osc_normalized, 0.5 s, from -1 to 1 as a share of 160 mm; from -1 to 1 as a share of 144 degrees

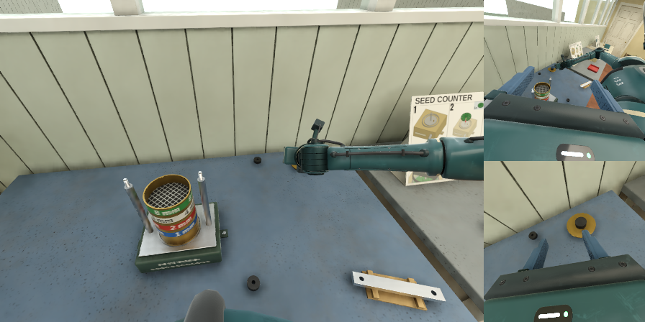R 612 -262 126, 78 -19 -59, -24 -97 0, 66. L 239 271 491, 50 -85 -16, -86 -50 -3, 110. Base. Head -8 40. Camera 113 -12 546, 76 -11 -64, -14 -99 0

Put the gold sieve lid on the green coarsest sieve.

[0.255, -0.337, -0.331, 0.002, -0.003, -0.008, -0.20, 0.000, 0.000, 0.000, 0.000, 0.000, 0.000, -1.00, 0.000, 0.000, 0.000, 0.000, 0.000]
